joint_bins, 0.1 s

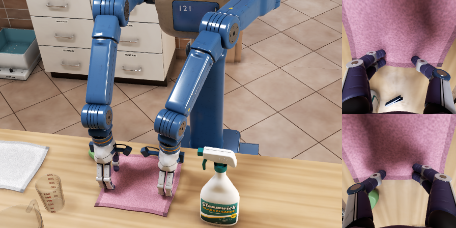R joints 111 -3 62 7 -46 0, 669 -186 19, 4 7 -100, 100 -3 3, 57, tips 0 -37 145, 12 37 147, -12 37 146. L joints 102 -22 40 9 -57 16, 668 -10 19, 2 -7 -100, -100 3 -2, 56, tips 0 36 145, 12 -37 146, -12 -37 146. Torso joints 778. Camera 1586 227 1113, -73 -17 -66, -19 98 -5

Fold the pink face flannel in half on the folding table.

128 128 128 128 128 128 116 128 127 128 128 128 128 128 128 128 128 128 128 128 128 128 118 128 128 128 128 128 128 128 128 128 128
